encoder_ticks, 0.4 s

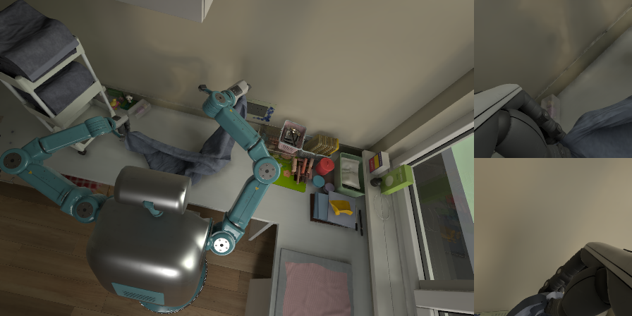R joints 146 22 -91 80 55 -98 93, 675 -170 1200, 55 -6 -83, 63 -62 46, 0, tips 7 41 123, 22 50 126, 5 62 124. L joints 132 76 -97 128 71 -74 55, 527 311 931, 8 0 -100, -100 1 -8, 2, tips 14 -30 125, 21 -47 125, 5 -47 125. Torso joints 133. Camera -25 -189 1928, 48 -4 -88, 19 -97 15
3710,2297,1013,2961,2679,935,3104,0,7,41,123,22,50,126,5,62,124,3547,2918,943,3509,2860,1207,2668,2,14,-30,125,21,-47,125,5,-47,125,133

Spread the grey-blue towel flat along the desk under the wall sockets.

3745,2333,964,2977,2632,863,3107,0,19,66,111,18,29,115,5,59,122,3670,2900,912,3456,2907,1170,2650,0,18,-62,112,19,-29,115,5,-37,120,134
